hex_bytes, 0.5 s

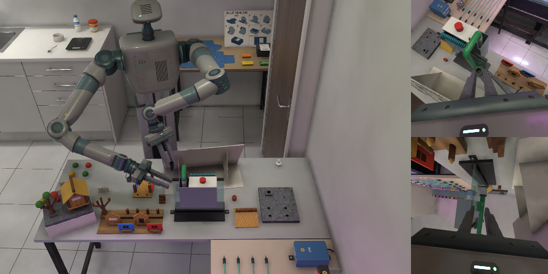R -209 1328 1279, 91 26 -32, 33 -2 94, 30. L -189 1213 1294, 32 86 -39, -78 0 -62, 20. Base. Camera 1491, -1 63 77, 100 2 0

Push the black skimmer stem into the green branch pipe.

800800800800800800C4E7B77FCA7D80382F809FF7800800800
